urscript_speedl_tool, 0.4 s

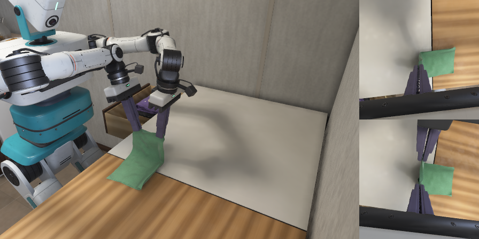R -154 502 797, 26 95 -19, -46 -5 -89, 2. L -67 501 756, -16 99 2, -44 -5 -90, 3. Base. Camera 1417, 0 51 86, 100 1 0

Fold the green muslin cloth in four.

speedl(in_tool([-0.003, 0.103, -0.007, 0.01, 0.07, -0.01]), a=5) # right
rq_move(255) # right
speedl(in_tool([-0.005, 0.102, -0.006, -0.01, 0.08, 0.01]), a=5) # left
rq_move(244) # left
set_base([0.000, 0.000, 0.000])
